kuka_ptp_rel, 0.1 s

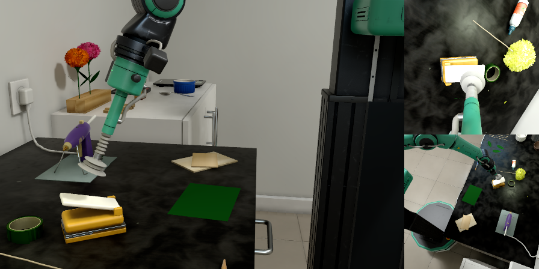R joints 59 59 19 60 -1 19 84, 393 -547 100, 20 -33 -92, 57 -73 38, 40. Torso joints 792. Camera 955 -309 313, -96 -12 -25, -13 99 1

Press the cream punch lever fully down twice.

PTP_REL {A1 -0.04, A2 -3.74, A3 0.90, A4 3.28, A5 -0.06, A6 -0.43, A7 0.09}
